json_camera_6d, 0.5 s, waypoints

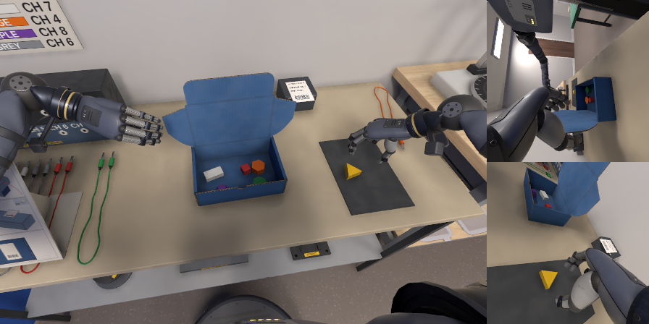R 349 -21 671, 0 59 81, -85 -43 32, 58, tips 14 10 124, 24 83 126, 6 83 126, -10 40 66, -21 39 59. L -235 -72 568, 54 2 84, -76 -43 49, 65, tips 15 -7 124, 21 -87 126, 4 -87 126, -13 -87 122, -28 -89 109. Camera 616, 0 -59 -81
{"right": {"position": [0.349, -0.021, 0.671], "rotation": [-0.531, 0.683, -0.501, -0.847, -0.427, 0.316], "gripper": 0.058, "thumb": [0.014, 0.010, 0.124], "index": [0.024, 0.083, 0.126], "middle": [0.006, 0.083, 0.126], "ring": [-0.010, 0.040, 0.066], "little": [-0.021, 0.039, 0.059]}, "left": {"position": [-0.235, -0.072, 0.568], "rotation": [-0.368, 0.905, 0.214, -0.759, -0.426, 0.492], "gripper": 0.065, "thumb": [0.015, -0.007, 0.124], "index": [0.021, -0.087, 0.126], "middle": [0.004, -0.087, 0.126], "ring": [-0.013, -0.087, 0.122], "little": [-0.028, -0.089, 0.109]}}

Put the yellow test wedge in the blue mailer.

{"right": {"position": [0.350, -0.014, 0.666], "rotation": [-0.920, 0.317, -0.230, -0.392, -0.744, 0.541], "gripper": 0.058, "thumb": [0.015, 0.010, 0.124], "index": [0.024, 0.083, 0.126], "middle": [0.006, 0.082, 0.126], "ring": [-0.010, 0.040, 0.065], "little": [-0.021, 0.039, 0.059]}, "left": {"position": [-0.235, -0.072, 0.568], "rotation": [-0.368, 0.905, 0.214, -0.759, -0.426, 0.492], "gripper": 0.064, "thumb": [0.015, -0.007, 0.124], "index": [0.021, -0.087, 0.126], "middle": [0.004, -0.087, 0.126], "ring": [-0.013, -0.086, 0.121], "little": [-0.028, -0.089, 0.109]}}
